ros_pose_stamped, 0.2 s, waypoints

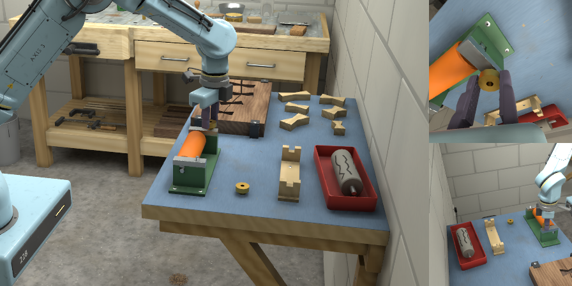R 517 305 92, -1 1 -100, 39 92 0, 27. Camera 683 -867 571, -12 90 -42, 99 15 3
pose: {position: {x: 0.5173, y: 0.3052, z: 0.0917}, orientation: {x: -0.200, y: -0.980, z: -0.003, w: 0.003}}
gripper: {position: 0.0269}

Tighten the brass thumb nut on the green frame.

pose: {position: {x: 0.5241, y: 0.3001, z: 0.0897}, orientation: {x: -0.427, y: -0.904, z: -0.003, w: 0.003}}
gripper: {position: 0.0000}
